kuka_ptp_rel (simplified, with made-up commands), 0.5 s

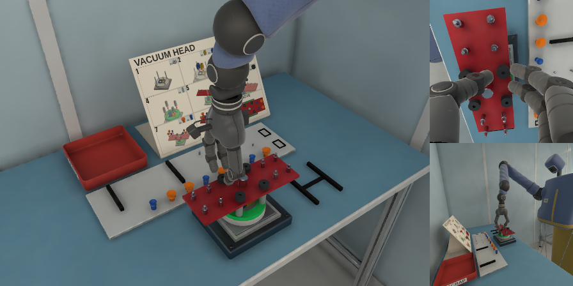R joints 132 14 -137 119 -44 18 -171, 663 -50 161, 4 -1 -100, 100 -6 4, 25, tips 0 -24 177, 15 23 178, -15 23 178. Torso joints 662. Base. Camera 101 261 755, 70 -35 -63, -45 -89 0

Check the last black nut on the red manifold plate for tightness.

PTP_REL {A1 -1.47, A2 -0.31, A3 -0.32, A4 -0.15, A5 0.25, A6 -1.48, A7 0.05}
GRIP(16.4)
SET_thumb({thumb_x 0.0, thumb_y 4.9, thumb_z 0.3})
SET_index({index_x 0.0, index_y -3.8, index_z -0.5})
SET_middle({middle_x 0.0, middle_y -4.3, middle_z -0.1})
